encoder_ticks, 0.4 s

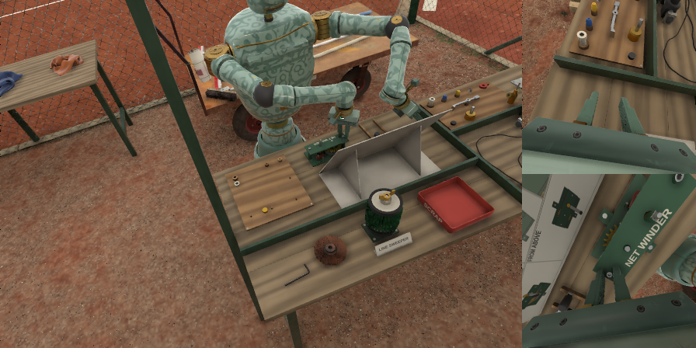R joints 94 -10 -99 66 -119 96 96, 466 114 67, 1 1 -100, -75 -66 -1, 16. L joints 105 45 -120 91 -151 113 98, 526 417 75, 4 63 -77, 100 -7 -1, 37. Torso joints 321. Base. Camera 1354 -483 1025, -66 16 -73, 39 91 -15
3121,1932,922,2800,692,3145,3140,16,3238,2560,683,3083,327,3331,3168,37,321,0,0,2048

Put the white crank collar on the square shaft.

3149,1940,903,2823,725,3127,2755,16,3236,2559,684,3082,327,3330,3169,37,322,0,0,2048
